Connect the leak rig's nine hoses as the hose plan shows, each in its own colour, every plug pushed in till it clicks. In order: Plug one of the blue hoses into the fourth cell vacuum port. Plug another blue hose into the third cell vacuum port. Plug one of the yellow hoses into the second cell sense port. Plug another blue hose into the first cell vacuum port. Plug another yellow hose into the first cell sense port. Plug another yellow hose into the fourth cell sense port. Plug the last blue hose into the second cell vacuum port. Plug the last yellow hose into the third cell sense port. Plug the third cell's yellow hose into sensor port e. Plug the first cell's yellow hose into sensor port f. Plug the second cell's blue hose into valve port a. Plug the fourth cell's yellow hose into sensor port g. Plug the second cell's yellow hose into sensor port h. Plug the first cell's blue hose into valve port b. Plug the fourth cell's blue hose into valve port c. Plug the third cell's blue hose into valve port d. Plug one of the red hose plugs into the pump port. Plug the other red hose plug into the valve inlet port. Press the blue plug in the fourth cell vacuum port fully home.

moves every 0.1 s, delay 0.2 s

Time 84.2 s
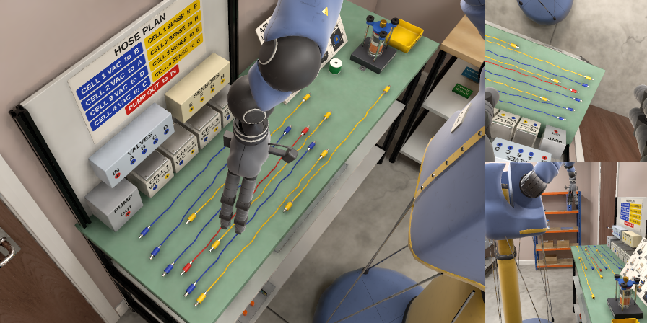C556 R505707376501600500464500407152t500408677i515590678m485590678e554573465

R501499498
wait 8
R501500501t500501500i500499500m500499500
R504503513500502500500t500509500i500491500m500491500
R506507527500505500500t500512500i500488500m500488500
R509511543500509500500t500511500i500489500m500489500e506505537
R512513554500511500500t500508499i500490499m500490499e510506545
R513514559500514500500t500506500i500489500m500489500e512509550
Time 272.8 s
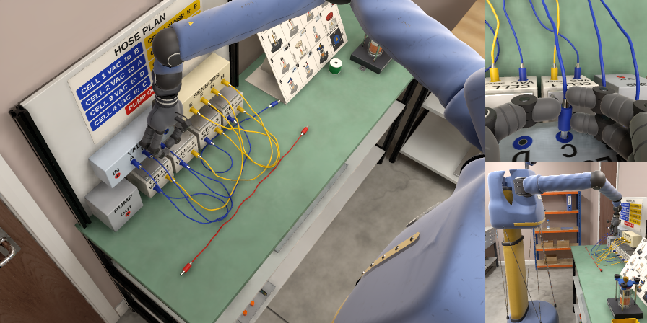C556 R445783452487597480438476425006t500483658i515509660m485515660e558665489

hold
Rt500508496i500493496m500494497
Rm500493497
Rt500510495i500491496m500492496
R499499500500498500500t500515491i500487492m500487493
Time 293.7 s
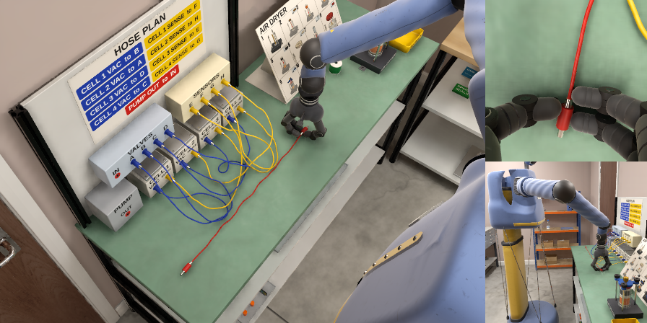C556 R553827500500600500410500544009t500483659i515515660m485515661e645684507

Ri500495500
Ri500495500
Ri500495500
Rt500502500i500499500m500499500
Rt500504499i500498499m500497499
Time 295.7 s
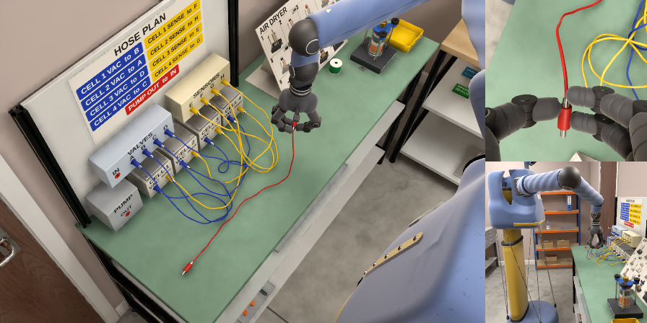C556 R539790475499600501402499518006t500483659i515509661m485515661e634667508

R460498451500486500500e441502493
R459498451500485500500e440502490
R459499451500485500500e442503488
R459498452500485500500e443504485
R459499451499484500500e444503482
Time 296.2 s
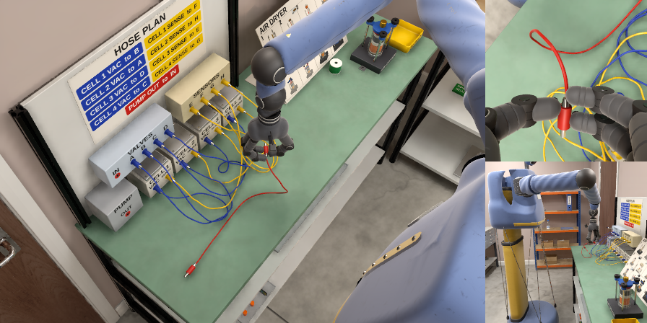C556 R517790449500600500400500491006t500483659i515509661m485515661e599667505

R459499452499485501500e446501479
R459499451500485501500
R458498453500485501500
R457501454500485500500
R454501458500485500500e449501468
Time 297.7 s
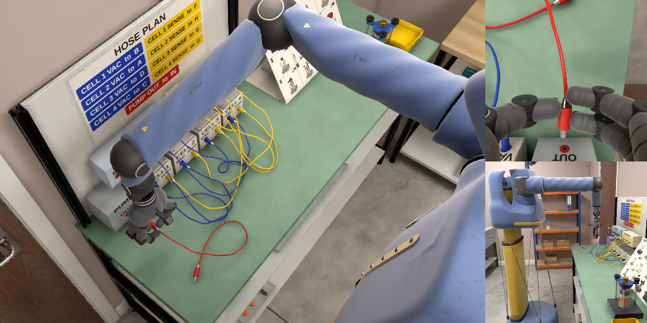C556 R439802397501600500435500424006t500483659i515509661m485515661e519670454

R482525520
R485520516
R488514512
R493508507
R498503503t500506497
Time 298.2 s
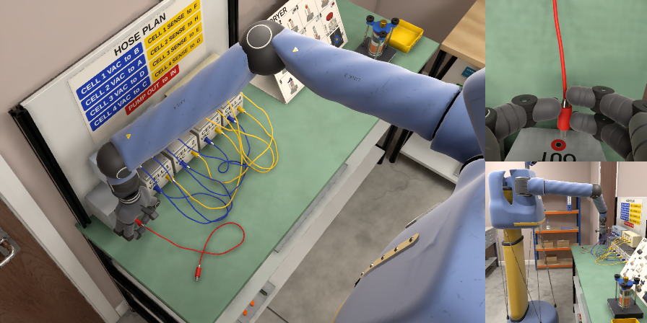C556 R427818407500600500440500420006t500483659i515509661m485515661e515682448

R501500501t500505498i500494497m500495498
hold
hold
hold
hold
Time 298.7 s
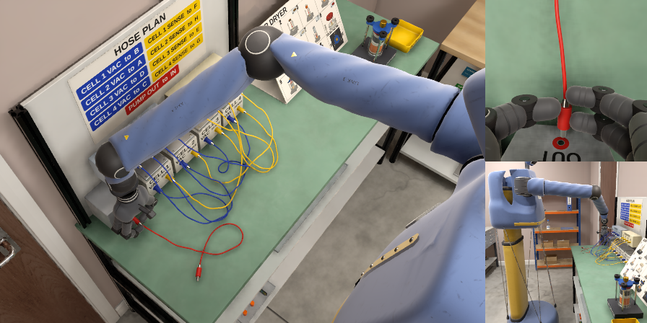C556 R425821409500600500440500420006t500483659i515509661m485515661e515684447

R501500499
hold
R501499499
hold
hold
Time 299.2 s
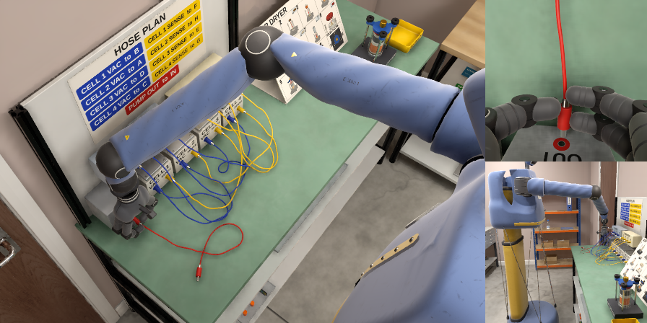C556 R425821410499600500440500420006t500483659i515509661m485515661e515684447

R498498501500500499500t500506497m500495497
R495498503499500498500t500507496i500493496m500494496
R495498503
R496499503
R496499502m500494497
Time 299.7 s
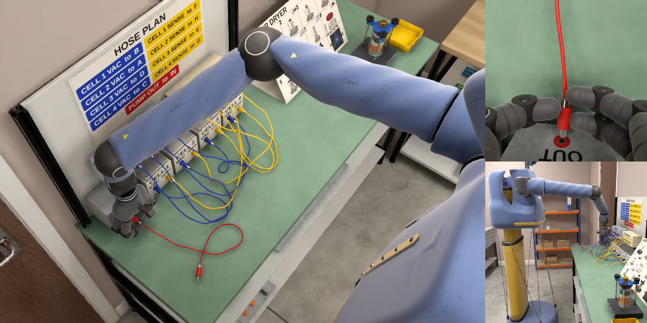C556 R424821410501600499440500420006t500483659i515509661m485514661e514684446

R496499502
hold
Rt500508496i500492496m500493497
Rt500509495i500491495m500492496
Rt500510495i500490495
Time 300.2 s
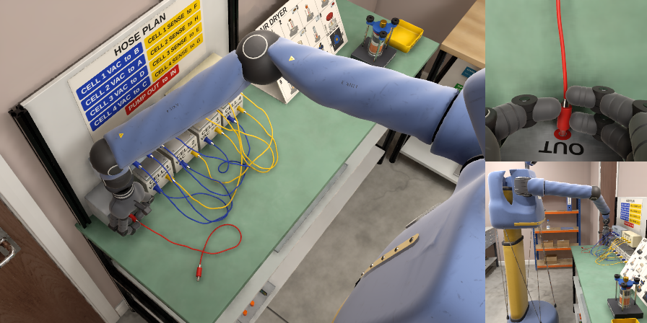C556 R422821412501600499440500420006t500483659i515509661m485514660e513685445

R499498500t500512494i500489494m500490495
R498498501t500517490i500485491m500486492
R497498502500500499500t500518489i500484490m500485492
R495498504
R494498505
R494498504
R493498505500499501500
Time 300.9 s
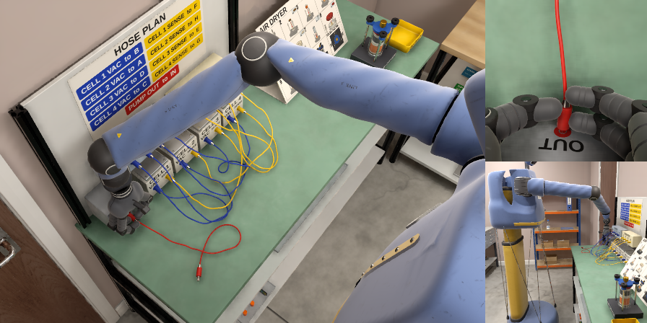C556 R421821413502600499440500420004t500484658i515508661m485514660e512685443

R494498505
R495498505500500500500
hold
hold
R499498501
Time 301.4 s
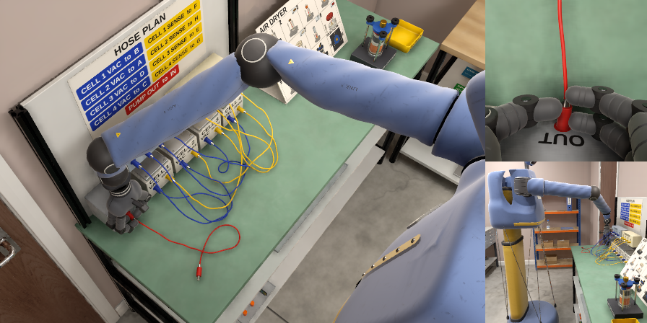C556 R420821413502600499441500419004t500484658i515508661m485513660e512685443

R500498500t500513492i500490493m500490494
R501498499t500503497i500502497m500499497
R501496499t500496500i500510499m500505499
R504487496t500495500i500510499m500506499
R510476491499500499500t500495501i500509500m500505500
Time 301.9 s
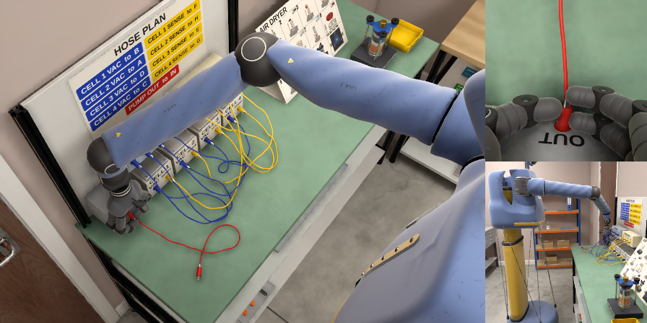C556 R420821413501600499442500419005t500484658i515510661m485514660e512685443

R521474483500495499500i500504501
R530479475500487500500t500499500i500501500m500501500e506480513
R530487475500479500500
R526494478500473499500m500499500
R521498480499470499500
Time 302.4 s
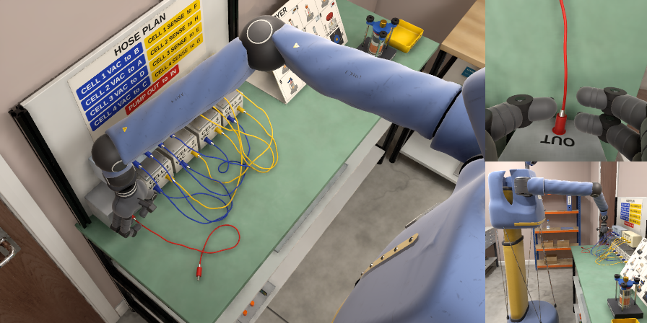C556 R428811407501600499449500414019t500479659i515520660m485520660e516677449

R520499481499469499500
R518499483500470500500e497484497
R518499484500470500500
R517499484500470500500
R517501484500470499500
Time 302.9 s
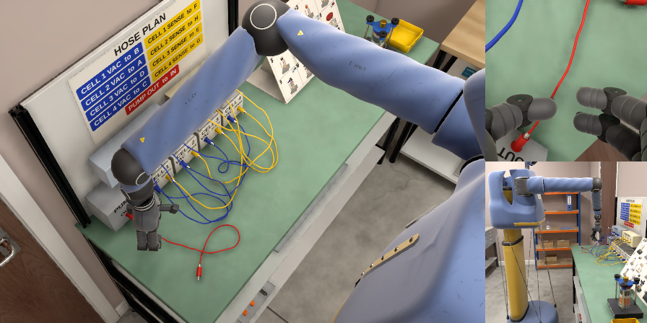C556 R440810397501600500501500400018t500479658i515520660m485519660e516668450

R517500485500470499500
R517500485499469500500e496486492
R516499485499470500500
R517499485500470500500
R516499485500470500500
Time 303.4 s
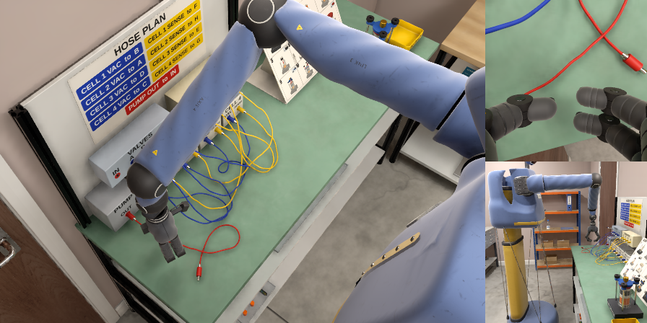C556 R450811389501600501556500417018t500479658i515520660m485519660e515660447

R518501484500470500500e498499497
R518500483499470500500e502506504
R519500483499470499500
R521501481500470499500
R523500479500472500500e500507501
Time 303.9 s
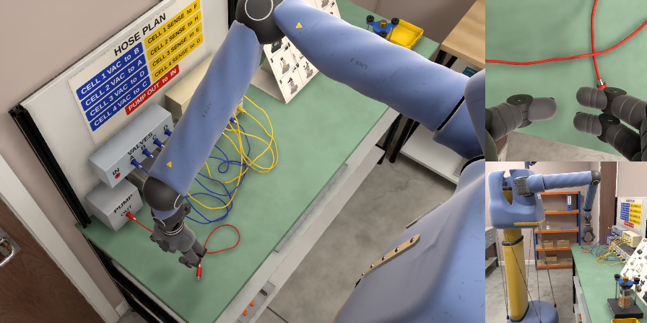C556 R459811381500600501592500461018t500479658i515520660m485519660e514656445

R522500480500478500500e503516508
R519501484500485500500e502515506
R510500491500493500500e501509503
hold
hold
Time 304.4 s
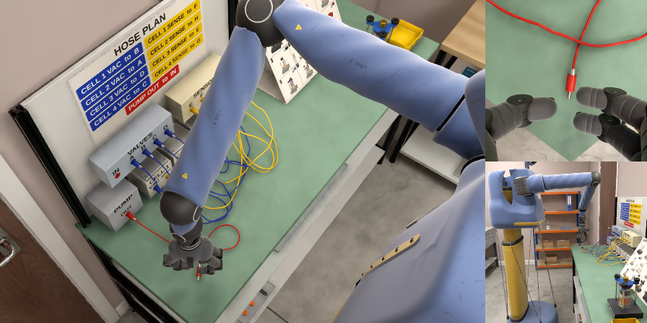C556 R470811372500600501600500506018t500479658i515520660m485519660e513658445

hold
R501512505500499500500t500499500i500501500m500502500
R501525512500498500500
R501530514500498500500e506529510
R501528511500498500500e509539515
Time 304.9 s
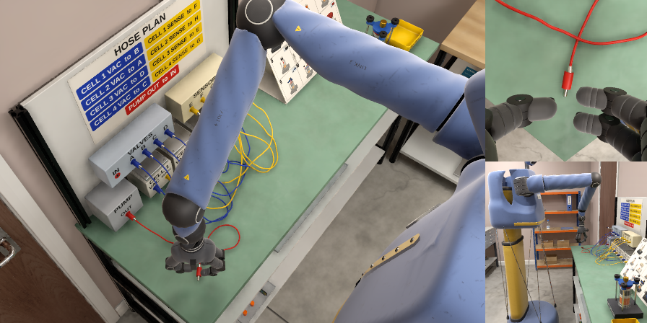C556 R471814372500600500600500508018t500479658i515520660m485519660e514660446

R502522506
R500515502
R500509498
hold
Ri500501501m500500501
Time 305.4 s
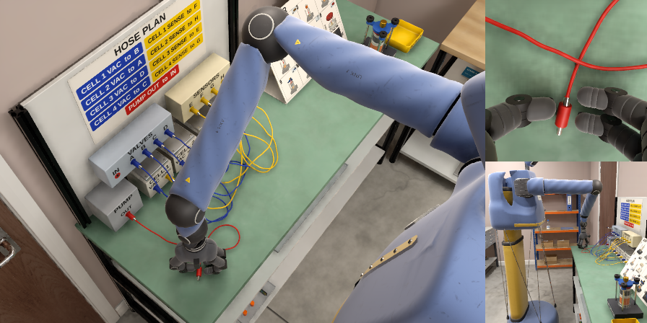C556 R471827378500600500599500511020t500478658i515521660m485521660e516675450

Rt500499501
Rt500504501i500497501m500497501
Rt500505501i500496501m500496501
hold
Rt500504500i500495500m500495500
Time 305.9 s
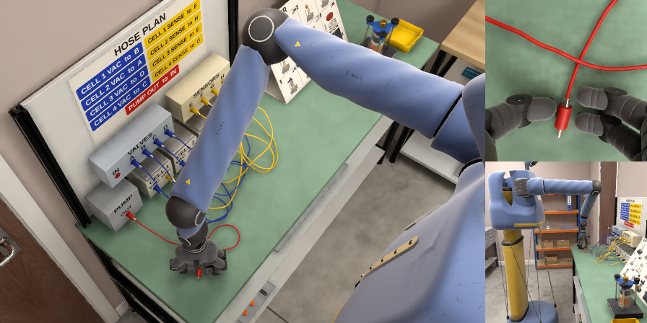C556 R471828377500600500599500511018t500479658i515520660m485520660e516675450

Rt500503500i500495500m500495500
Rt500499500i500495500m500495500
Rt500498500i500495500m500501500
Ri500495500
R500501499i500495500
